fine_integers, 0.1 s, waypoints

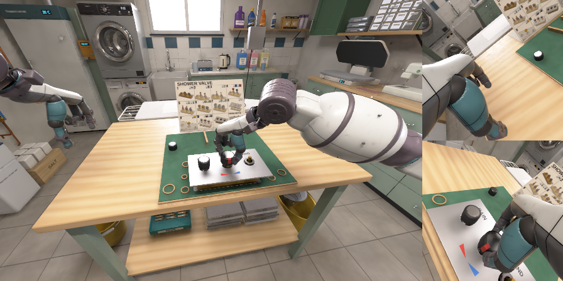R 657 -149 132, 0 1 -100, 83 55 1, 25, tips 22 28 152, 22 90 154, 9 56 78. L 724 312 235, 1 -1 -100, -99 16 -1, 58, tips 22 -4 153, 22 -112 154, 9 -54 93. Base. Head -10 33. Camera 239 -15 479, 83 -14 -55, -17 -99 0
65650,-14857,13235,-14864,-27625,-175,2536,2156,2753,15236,2189,9048,15424,887,5611,7836,72433,31209,23515,-20342,23934,-141,5805,2151,-439,15318,2174,-11159,15424,857,-5408,9269,0,0,0,-1731,5765

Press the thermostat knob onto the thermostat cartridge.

65554,-14846,13454,-14848,-27622,-162,987,2273,4928,14753,2500,6799,14917,889,5615,7828,72437,31191,23548,-20341,23932,-141,5832,2157,-458,15313,2149,-11115,15422,859,-5415,9218,28,-13,0,-1731,5787
